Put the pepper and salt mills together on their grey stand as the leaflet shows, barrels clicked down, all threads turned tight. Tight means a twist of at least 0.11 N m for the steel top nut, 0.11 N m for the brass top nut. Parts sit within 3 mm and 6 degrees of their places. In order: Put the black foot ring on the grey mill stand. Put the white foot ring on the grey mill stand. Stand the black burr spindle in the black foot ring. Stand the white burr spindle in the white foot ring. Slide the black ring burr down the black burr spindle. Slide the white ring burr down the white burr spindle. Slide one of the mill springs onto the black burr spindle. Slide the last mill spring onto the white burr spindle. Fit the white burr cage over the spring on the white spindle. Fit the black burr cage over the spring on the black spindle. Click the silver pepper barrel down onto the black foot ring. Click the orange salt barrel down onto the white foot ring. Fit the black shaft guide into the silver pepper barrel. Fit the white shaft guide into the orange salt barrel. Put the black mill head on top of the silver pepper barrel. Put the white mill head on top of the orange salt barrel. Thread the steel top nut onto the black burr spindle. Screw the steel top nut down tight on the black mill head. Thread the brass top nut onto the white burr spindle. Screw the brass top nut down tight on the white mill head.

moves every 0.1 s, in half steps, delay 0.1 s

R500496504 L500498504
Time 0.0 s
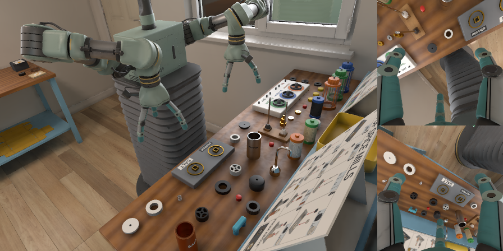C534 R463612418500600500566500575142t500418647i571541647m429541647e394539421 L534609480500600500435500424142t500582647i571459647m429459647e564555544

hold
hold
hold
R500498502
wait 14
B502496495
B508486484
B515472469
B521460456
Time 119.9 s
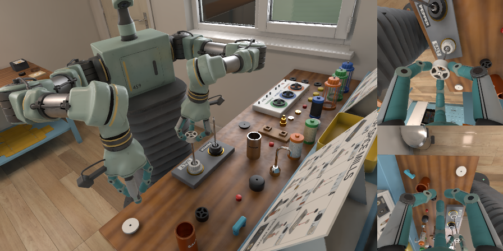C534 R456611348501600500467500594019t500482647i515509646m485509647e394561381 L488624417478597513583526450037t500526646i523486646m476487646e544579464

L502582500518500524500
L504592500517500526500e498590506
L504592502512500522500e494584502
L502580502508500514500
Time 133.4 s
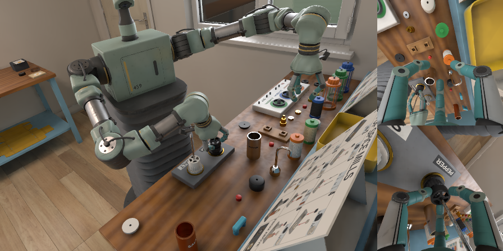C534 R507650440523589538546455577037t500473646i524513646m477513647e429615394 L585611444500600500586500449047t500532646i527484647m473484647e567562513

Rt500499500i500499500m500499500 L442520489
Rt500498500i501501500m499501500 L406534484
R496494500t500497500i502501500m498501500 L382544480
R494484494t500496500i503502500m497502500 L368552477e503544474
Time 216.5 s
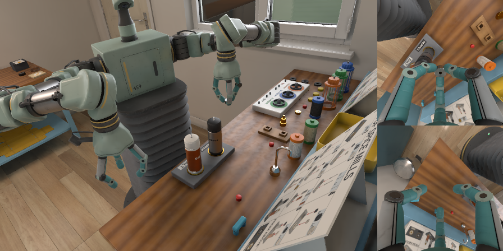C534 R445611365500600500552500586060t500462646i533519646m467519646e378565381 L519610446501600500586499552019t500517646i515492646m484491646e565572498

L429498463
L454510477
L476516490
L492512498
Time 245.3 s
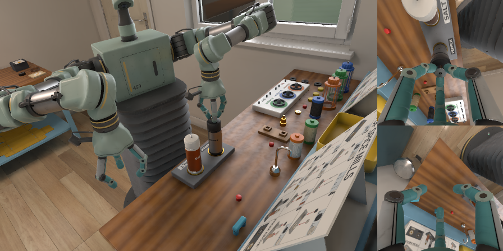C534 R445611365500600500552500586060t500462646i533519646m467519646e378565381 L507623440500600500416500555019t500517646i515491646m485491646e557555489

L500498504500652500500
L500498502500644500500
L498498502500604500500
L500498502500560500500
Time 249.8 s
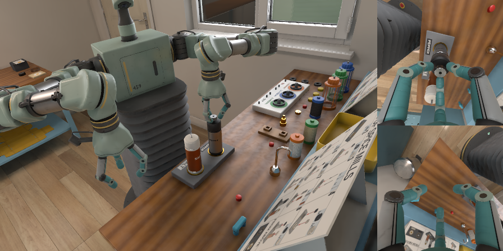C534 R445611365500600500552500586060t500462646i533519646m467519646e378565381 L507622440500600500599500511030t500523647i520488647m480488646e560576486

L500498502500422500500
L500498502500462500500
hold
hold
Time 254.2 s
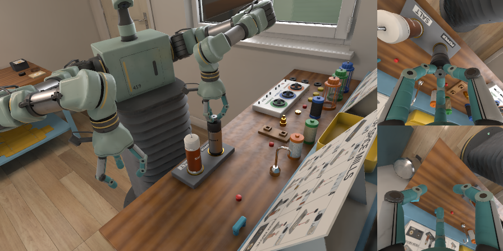C534 R445611365500600500552500586060t500462646i533519646m467519646e378565381 L507623440500600500452500588017t500516646i513491645m483492646e556552489

hold
hold
Lt499484492i484515489m525508486
hold
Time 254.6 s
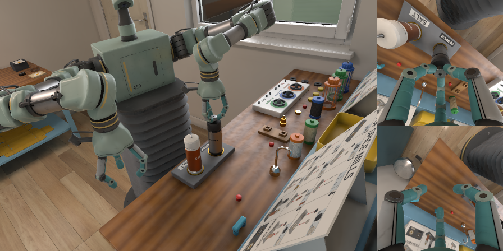C534 R445611365500600500552500586060t500462646i533519646m467519646e378565381 L507623440501600500460500592017t500516646i513491645m483492646e556552489

Lt499483491m526508485
L500502504500502500500t499483491
L498502504500512500500t499484491i484514489
L498500504500522502500t499484492
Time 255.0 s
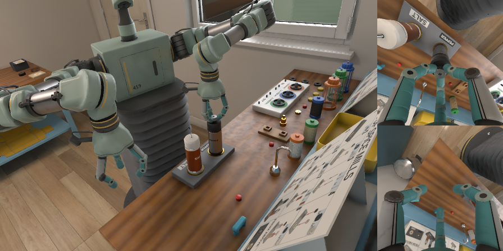C534 R445611365500600500552500586060t500462646i533519646m467519646e378565381 L507623440501600500461500592017t500516646i513492645m483492646e556552489

L498500504500522502500t499484492
Lt499484492
Lt499484492
Lt499484492
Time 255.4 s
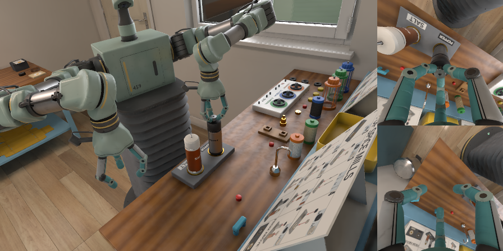C534 R445611365500600500552500586060t500462646i533519646m467519646e378565381 L507623440500600500471500596017t500515646i513492645m483492646e556552489

Lt498484492
Lt498484492m526508485
Lt499492496i491507495m514504493
L500498502t500501500i499500500m501500500
L500496502t500502500i501499500m499499500
L500494502t500503500i503499500m499499500
Lt500503500i503499500m498498500
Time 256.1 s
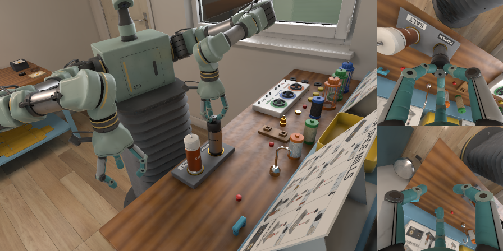C534 R445611365500600500552500586060t500462646i533519646m467519646e378565381 L507623440500600500471500596021t500517646i514491646m481491646e556552489

Lt500505500i505498500m497497500
Lt500505500i505498500m497497500
Lm499498500
Lt500502501i503499501
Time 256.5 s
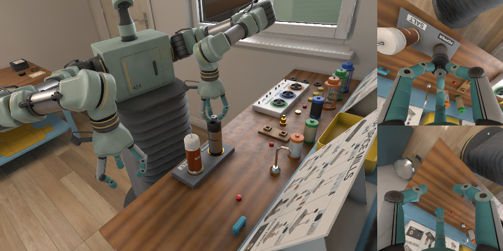C534 R445611365500600500552500586060t500462646i533519646m467519646e378565381 L507622440500600500471500596030t500523646i519489646m478489646e556552490

hold
L500496504t500502500i502499500m499499500
L500480504i501499500
L504464506t500501500
L526450518500494500500
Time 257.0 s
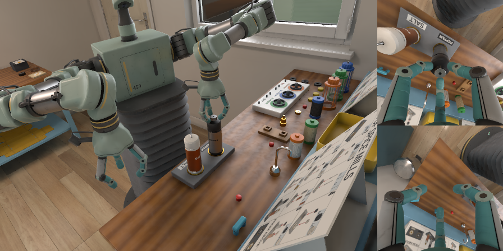C534 R445611365500600500552500586060t500462646i533519646m467519646e378565381 L507622441500600500471500596035t500526646i522488646m478487646e556551490

L553448537500486500500
L585466556500476500500
L605488568500466500500
L615510574500460500500
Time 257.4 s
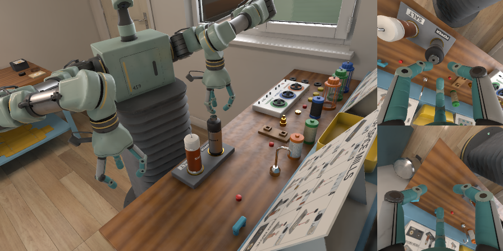C534 R445611365500600500552500586060t500462646i533519646m467519646e377565381 L514615445500600500465500594036t500526647i522487646m477487646e558548499

L617524576500458500500
L615532574500456500500
L615536574500456498500
L613538574502456498500
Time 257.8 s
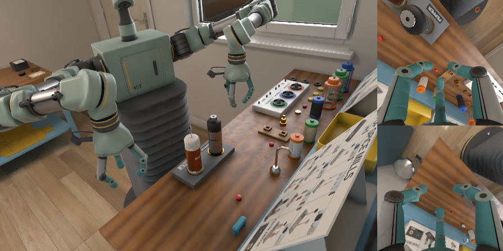C534 R445611365500600500552500586060t500462646i533519646m467519646e378565381 L533618456499600500445500583036t500526647i522487646m477487646e565553519

L613542574502458498500
L613544574502458500500
L613546574500456500500
L613546572500456498500
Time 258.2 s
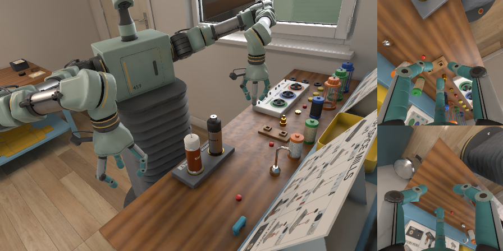C534 R445611365500600500552500586060t500462646i533519646m467519646e378565381 L552624468499600500426499567036t500526647i522487646m477487646e568561536

L611546572500456498500
L611548572500458498500
L611548572500456500500
L611550572502456500500
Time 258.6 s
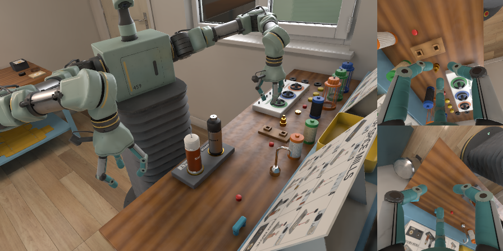C534 R445611365500600500552500586060t500462646i533519646m467519646e378565381 L570632479499600500412499547036t500526647i522487646m477487646e568569550

L609552572502456498500
L609552570500458498500
L605556568500458498500
L601558566500466498500
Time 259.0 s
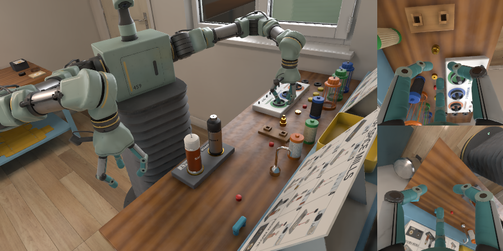C534 R445611365500600500552500586060t500462646i533519646m467519646e378565381 L589641490499600500403499524036t500526647i522487646m477487646e566575557

L593560562500472498500
L573556549
L549548533e506504480
L526534518e506504484
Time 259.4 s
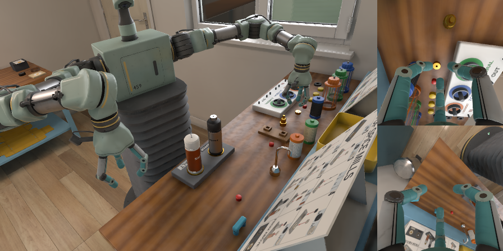C534 R446611365500600500552500586060t500462646i533519646m467519646e378565381 L605652500499600500400499507036t500526647i522487646m477487646e566579558

L510522508e504500486
L502512504
hold
hold
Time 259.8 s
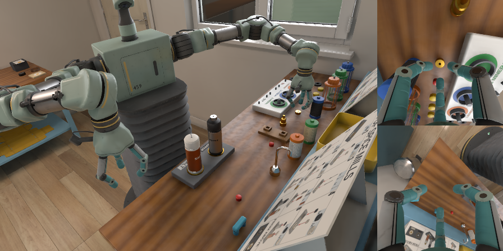C534 R445611365500600500552500586060t500462646i533519646m467519646e378565381 L608657502499600500400499506036t500526647i522487646m477487646e567579557

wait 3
L496494500
L494494498
L494494498
hold
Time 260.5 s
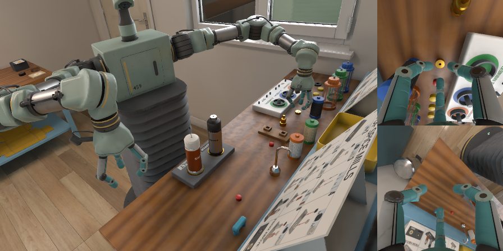C534 R445611365500600500552500586060t500462646i533519646m467519646e378565381 L608657502500600500400500506036t500526647i522487646m477487646e567579557

hold
hold
L496518500
L496538502
L498548502
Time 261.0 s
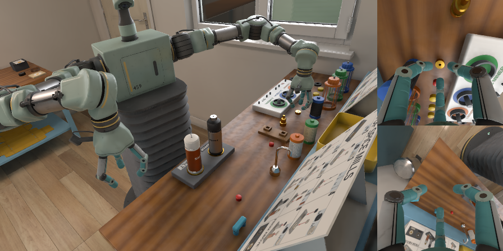C534 R445611365500600500552500586060t500462646i533519646m467519646e378565381 L608659502500600500400500506036t500526647i522487646m477487646e567580556

L498540502
L498524500
hold
hold
